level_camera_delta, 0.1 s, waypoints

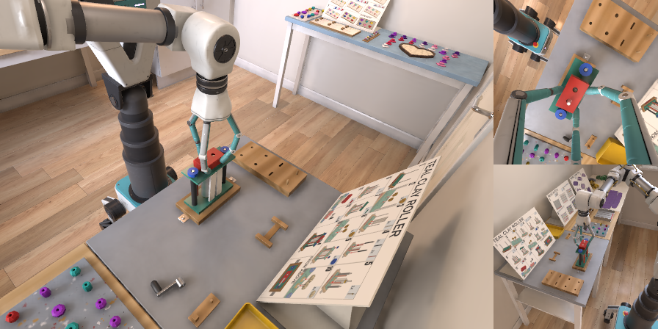R -41 481 505, 0 100 2, 75 1 -66, 48, tips 0 -34 199, 24 14 199, -25 15 199. Base. Camera 637, 7 69 72, 100 -10 0

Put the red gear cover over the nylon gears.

R500500500500499500501t500499500i501500501m500500500 B500501500
